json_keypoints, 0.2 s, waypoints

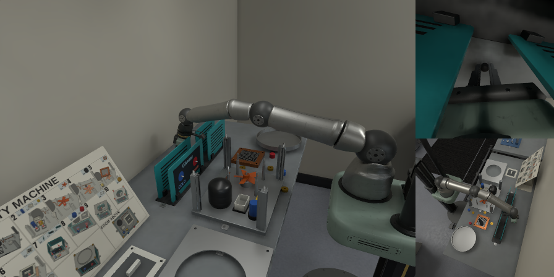R 819 -29 17, 22 6 -97, -30 95 -1, 19. Base. Camera 174 906 671, 42 -79 -44, -90 -44 -5
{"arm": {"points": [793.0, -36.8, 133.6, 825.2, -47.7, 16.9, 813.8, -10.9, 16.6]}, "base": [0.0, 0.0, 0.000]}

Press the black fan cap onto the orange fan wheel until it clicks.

{"arm": {"points": [793.1, -36.8, 133.3, 822.4, -38.8, 16.6, 816.5, -19.8, 16.5]}}
